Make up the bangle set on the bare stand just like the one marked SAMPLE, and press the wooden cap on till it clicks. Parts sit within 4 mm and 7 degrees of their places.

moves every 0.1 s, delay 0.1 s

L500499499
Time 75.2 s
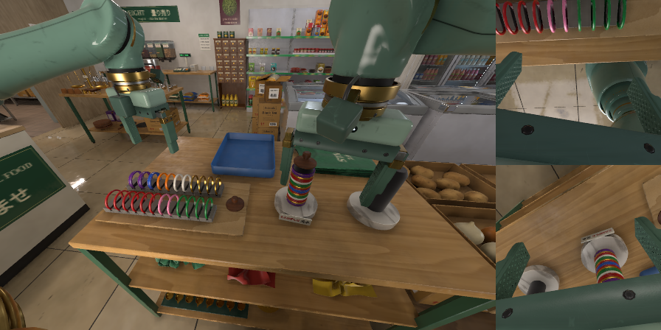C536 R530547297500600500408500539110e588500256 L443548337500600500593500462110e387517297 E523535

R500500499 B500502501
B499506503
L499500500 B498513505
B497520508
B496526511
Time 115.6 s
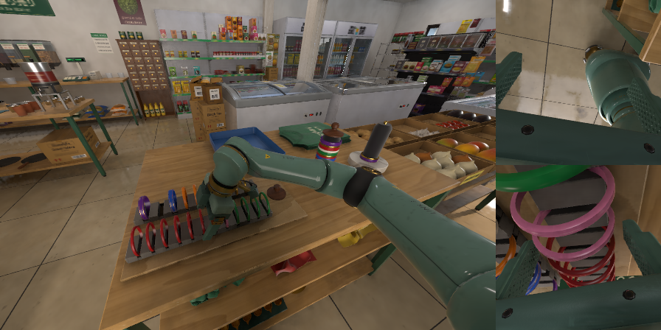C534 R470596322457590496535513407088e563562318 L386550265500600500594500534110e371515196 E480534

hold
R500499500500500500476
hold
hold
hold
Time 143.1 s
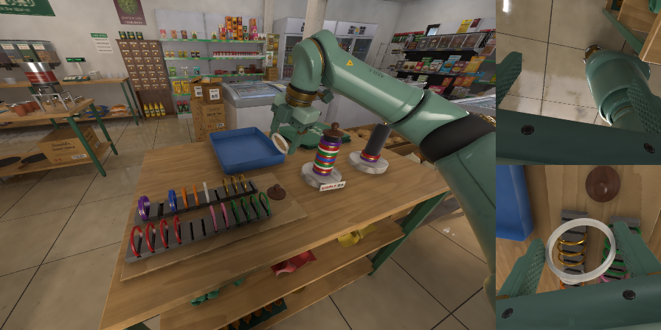C534 R530552357487597522558526423071e594528310 L386550265500600500594500534110e371515196 E480534

R554478508510494489500
R553478509509495489500
R553479510509495490500
R554481512510495489500
R555484513511495489500
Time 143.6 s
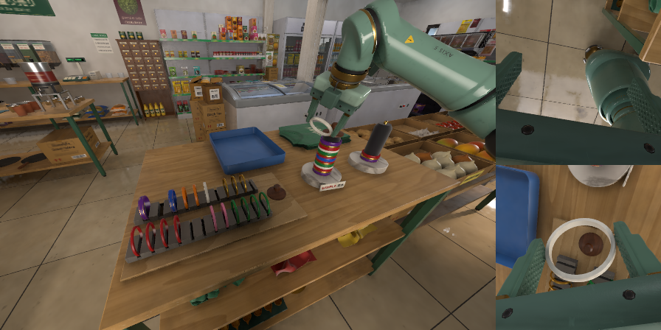C534 R558541362501592538570527434071e608524300 L386550265500600500594500534110e371515196 E480534

R554486516511494489500
R554488518511494489500
R554492520511494488500
R554495523511494488500
R551498525511494489500
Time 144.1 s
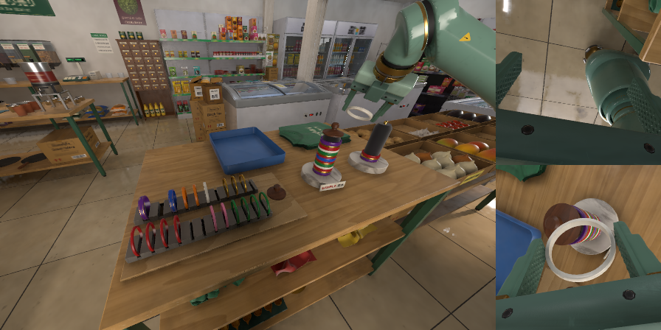C534 R587535371513582556582523448071e617528291 L386549265500600500594500534110e371515196 E480534

R551500527512494489500
R549504528512494488500
R547507530512494488500
R544511532512494489500
R543513533512494490500
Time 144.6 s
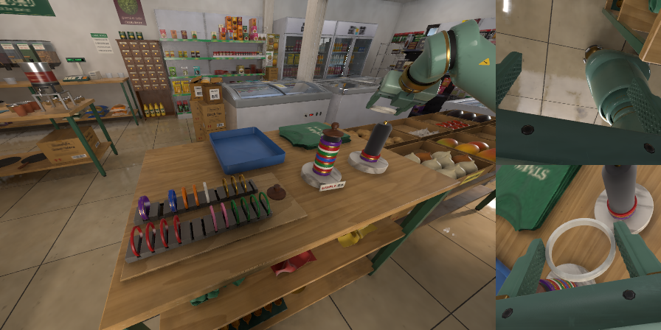C534 R613538386521565573591514461071e622535286 L386549265500600500594500534110e371515196 E480534

R540515533511494490500
R538517533511494490500
R533518531510495491500
R527517526508496492500
R520512519506497494500
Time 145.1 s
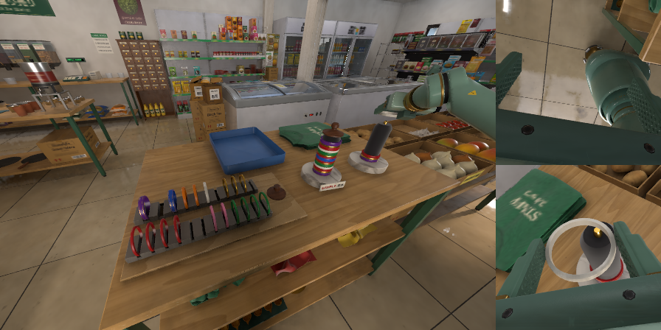C534 R632546403523548585596503472071e621539288 L386549265500600500594500534110e371515196 E480534

R512508513504498496500
R506503506
R502501502
R500499500501500500500
hold
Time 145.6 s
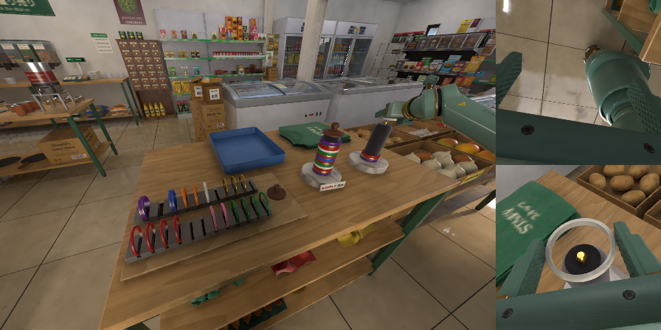C534 R637549408523543587597500474071e620540290 L386549265500600500594500534110e371515196 E480534

hold
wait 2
R499500499
hold
hold
R500500500
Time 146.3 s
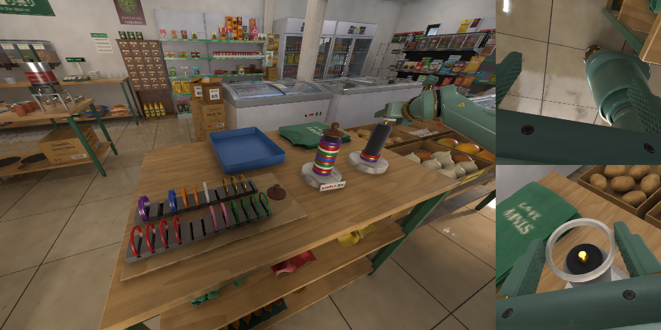C534 R637549408523542588597500474071e620540289 L386549265500600500594500534110e371515196 E480534

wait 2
R500504499
R500510499
R500516500
R500521500
R501525499e502503499
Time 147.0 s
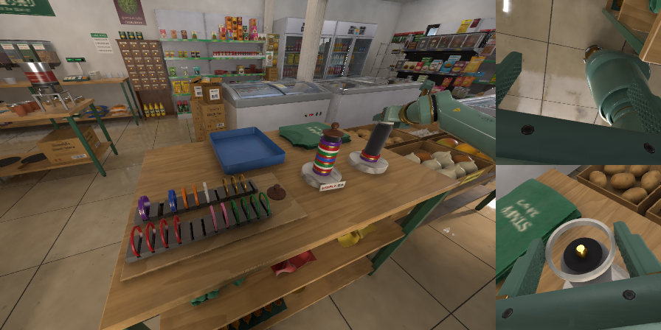C534 R637555408523542588597500474071e621542289 L386549265500600500594500534110e371515196 E480534

R501527499e502502498
R500529499
R499534499
R500537499
R500536499
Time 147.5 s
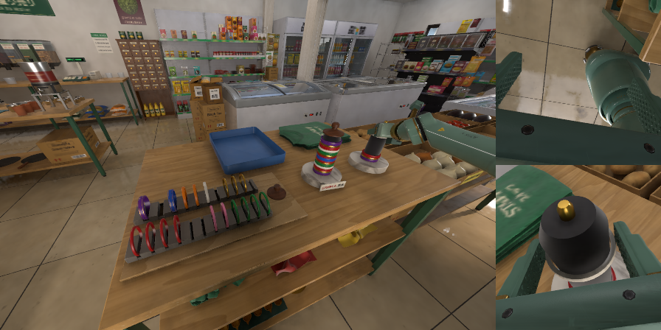C534 R637571408524542588597500474071e621544288 L386549264500600500594500534110e371515196 E480534

R500532499
R500528499499499501500
R500521499
R500514499500500500516
hold
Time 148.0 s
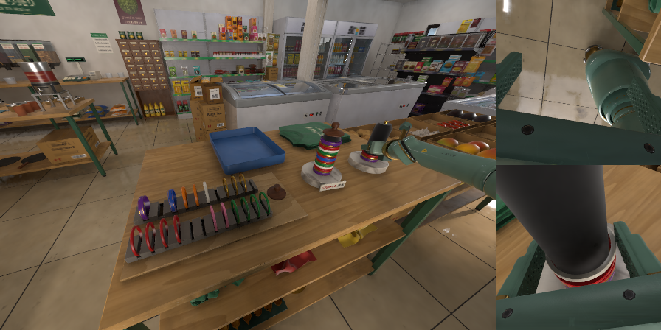C534 R637586408522543588597501475071e620548290 L386549264500600500594500534110e371515196 E480534

R500501500
hold
hold
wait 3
R501499499
hold
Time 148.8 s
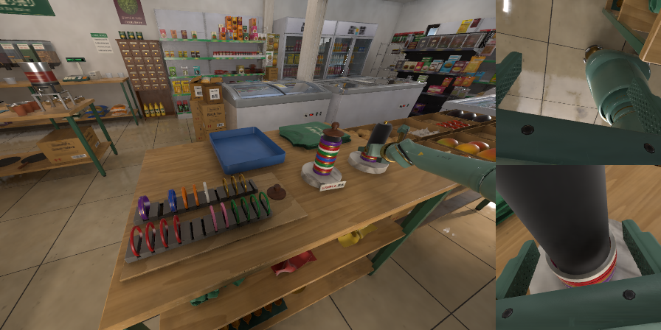C534 R637587408523542588597500475087e620548290 L386549264500600500594500534110e371515196 E480534

hold
hold
R499496494500501501500
R497492487499501501500
R493487478498501502500
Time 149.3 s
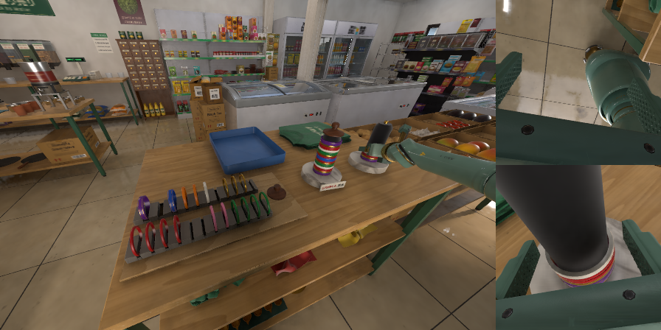C534 R636585406523543587596501474087e622547287 L386549264500600500594500534110e371515196 E480534

R490484470496502504500
R484482462494503506500
R477483457492504508500
R470486457490505510500
R466491459488506512500
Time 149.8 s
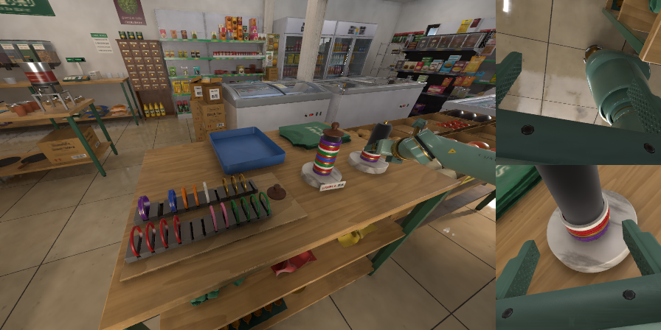C534 R626577386523555580594509467087e630543272 L386549264500600500594500534110e371515196 E480534

R463493461487507512500
R462494461487507513500
R461494462487507513500
R461494463487507513500
R459495465487506513500
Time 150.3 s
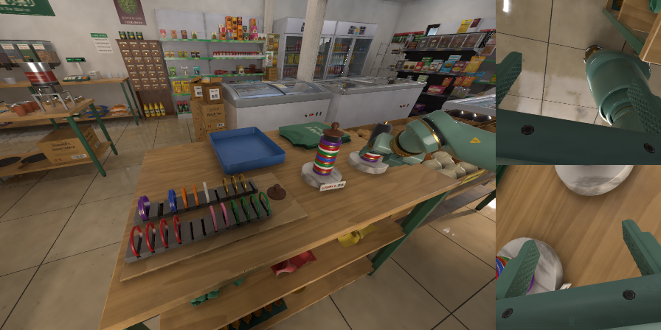C534 R604573364516577561584522450087e631542269 L386549264500600500594500534110e371515196 E480534

R459495467487506512500
R458495469487507512500
R456495470486507513500
R455496472486506513500
R453496474487506513500
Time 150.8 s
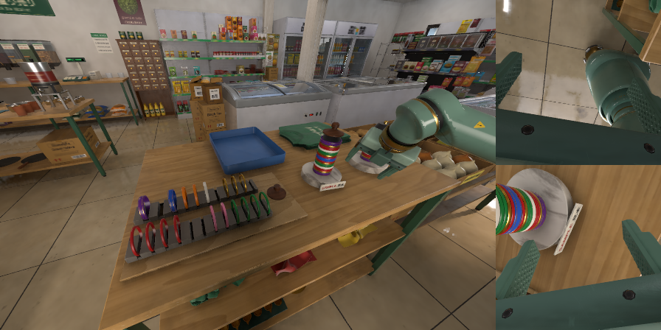C534 R584571349505590543573526437087e629541276 L386549264500600500594500534110e371515196 E480534

R452496477487507513500e489495523
R451496479487507513500e486494525
R450497482487507513500e485494525
R448499485487506513500e481498527
R446498489487506513500e478499529
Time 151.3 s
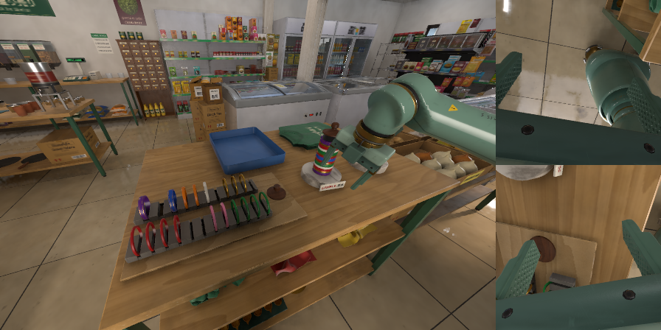C534 R558570339487597522558526422087e621539288 L386549264500600500594500534110e371515196 E480534

R445499491487507513500
R443499492488507513500
R443499494488506513500
R442500494488506513500
R445503495488507513500
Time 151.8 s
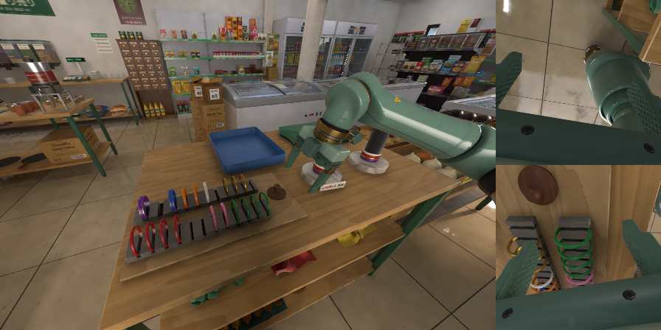C534 R528570336467594504542518411087e607541303 L386549264500600500594500534110e371515196 E480534

R456512497490506511500
R468520499493504508500
R482521500
R492517501499501503500
R498509500
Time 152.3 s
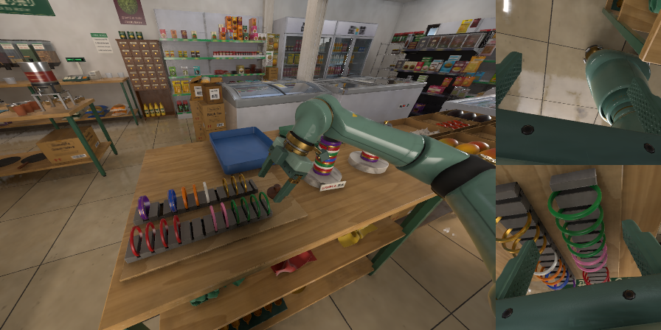C534 R514578336457590496535513407087e600549308 L386549264500600500594500534110e371515196 E480534

R500502500
hold
hold
R500504500
R500510500
R499518501500499499500
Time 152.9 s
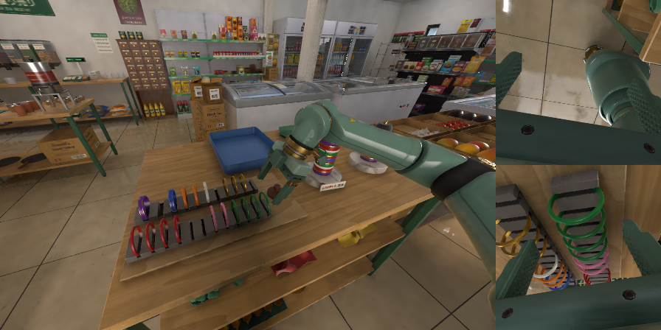C534 R514580336456590497535513407087e600550308 L386549264500600500594500534110e371515196 E480534

R499524502
R499526502500500500500
R499525502
R500519502
R500513501
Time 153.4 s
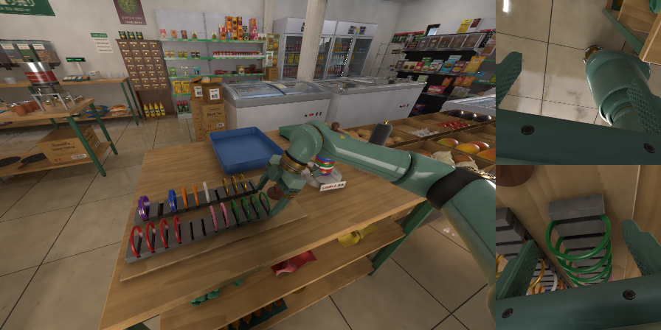C534 R513593337457590496535513407087e600555307 L386549264500600500594500534110e371515196 E480534

hold
hold
hold
R500500500500500500477
hold
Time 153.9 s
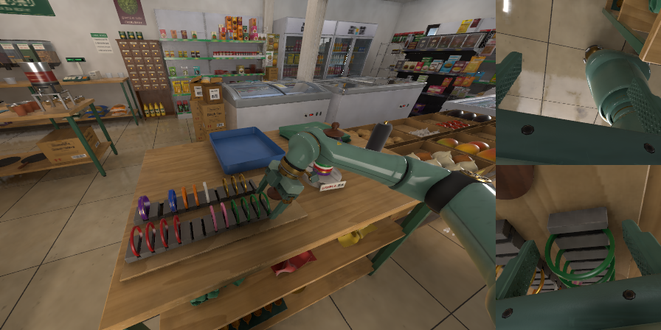C534 R513595338457590496535513407076e600556307 L386549264500600500594500534110e371515196 E480534

hold
hold
R500496499
R500489499
R501478499500500500490
R502467497e500483502
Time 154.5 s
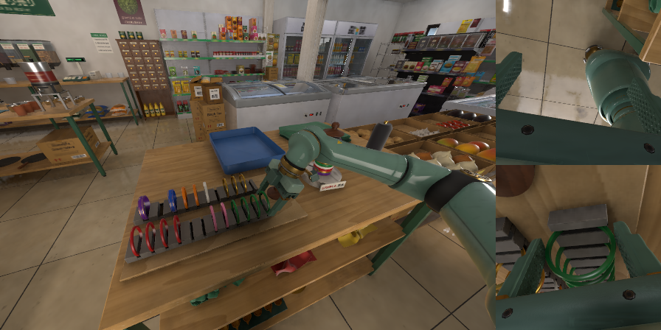C534 R513592337457590496535513407071e600554307 L386549264500600500594500534110e371515196 E480534

R507459496501499499500
R517455498503498496500
R530460503506496493500
R544469509509495491500
R552479513511494489500
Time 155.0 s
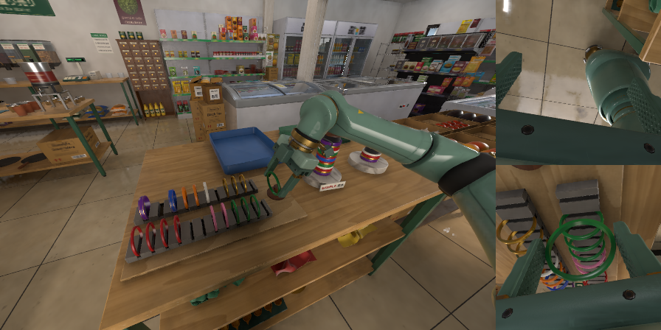C534 R522572338463593501540517410071e605542305 L386550265500600500594500534110e371515196 E480534

R555482516512493487500
R555483517512493487500
R554483516512493487500
R555482516512493487500
R556482517512494487500
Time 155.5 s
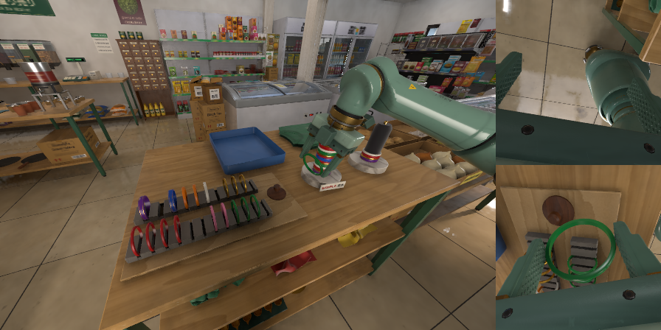C534 R551563346482597518555525420071e615536295 L386550265500600500594500534110e371515196 E480534

R556482518513494486500
R555483519513493486500
R554484521513493486500
R553485523513493487500
R552486525513493486500
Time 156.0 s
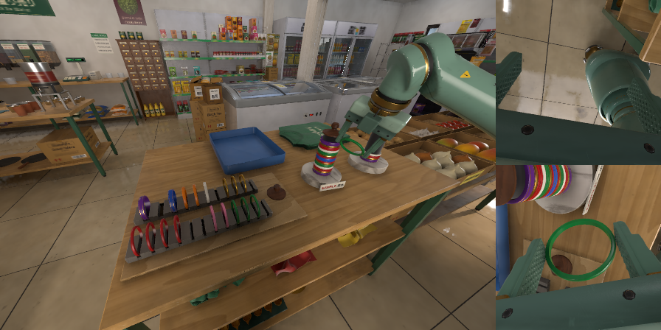C534 R580554356501592538570527434071e622535286 L386550265500600500594500534110e371515196 E480534

R549487526513493486500
R548489528513493487500
R547491530513493487500
R545493532513493487500
R543494534513494487500
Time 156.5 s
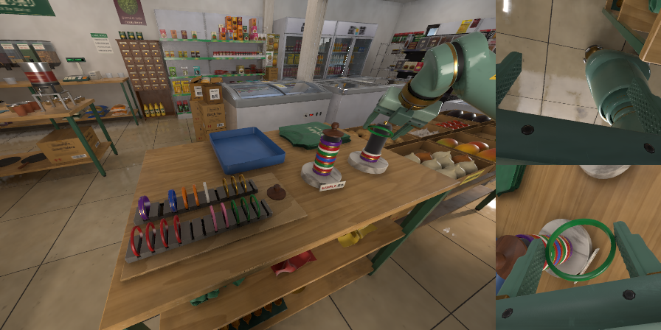C534 R605548370514580559584522450071e625538281 L386549265500600500594500534110e371515196 E480534

R541496536514493487500
R539498538514493486500
R537500540514493487500
R534502543514493487500
R531503543513493487500e494500511
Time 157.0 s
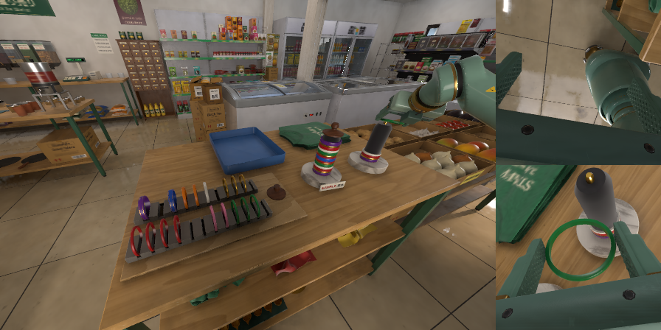C534 R627547393522558579594510466071e625540283 L386550265500600500594500534110e371515196 E480534

R526505540512494488500e491500515
R519504532510495491500e491500514
R513504523507497494500
R508501513504498496500
R503501505
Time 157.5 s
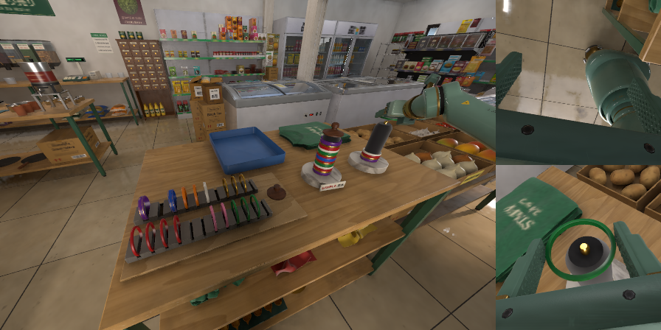C534 R636549407523543587597501474071e620539289 L386549265500600500594500534110e371515196 E480534

hold
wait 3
R500500499
hold
R500500500
hold
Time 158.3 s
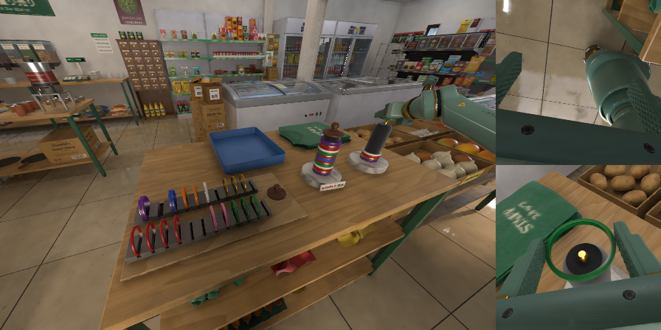C534 R637550408523542588597500475071e620539290 L386549265500600500594500534110e371515196 E480534

hold
hold
R500505499
R499512499
R500520499499500500500
R501525499
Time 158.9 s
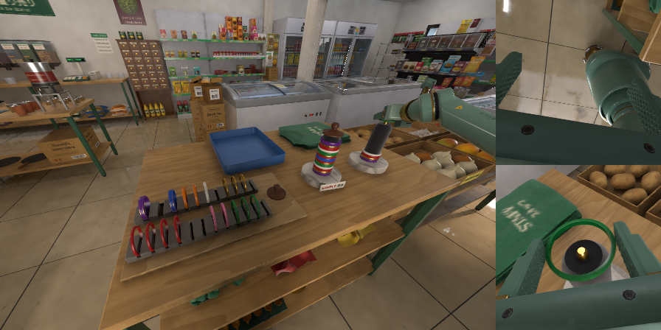C534 R636553408523542588597500475071e620541289 L386549265500600500594500534110e371515196 E480534

R501529499
R500532499
R500536499
R500539500
R500538500
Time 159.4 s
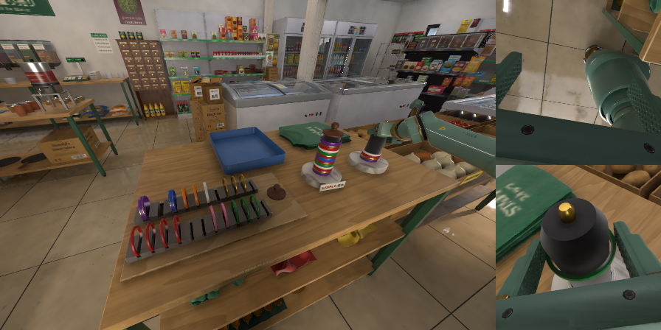C534 R637571408523543587597500474071e621545289 L386549265500600500594500534110e371515196 E480534

R499534499
R500525498
R500517499500500500517
R500508499
hold
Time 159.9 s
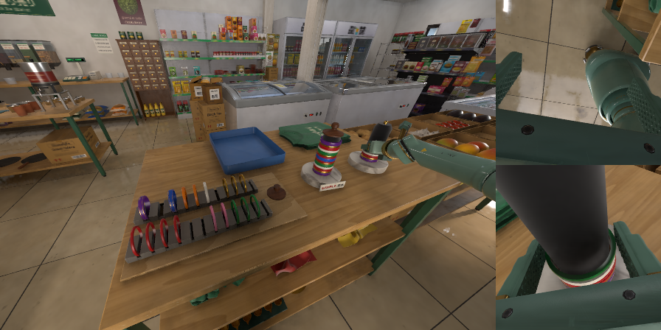C534 R637585408523543587597500474087e620549290 L386549265500600500594500534110e371515196 E480534

hold
hold
R500499500
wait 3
R498496494
R497492487499501501500
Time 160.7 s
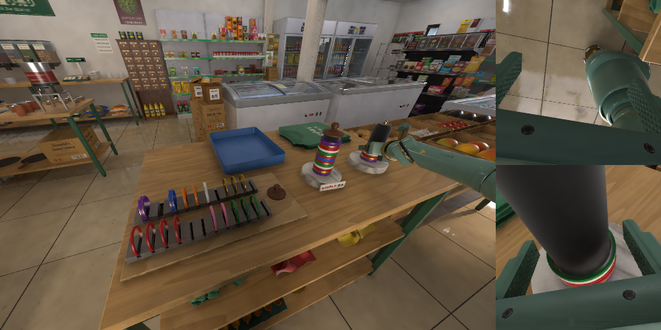C534 R636584407523543587597500475088e621548289 L386549265500600500594500534110e371515196 E480534

R495487477497502503500
R490484469496502504500
R483483462494503506500
R476484458492504508500
R468488457490505510500
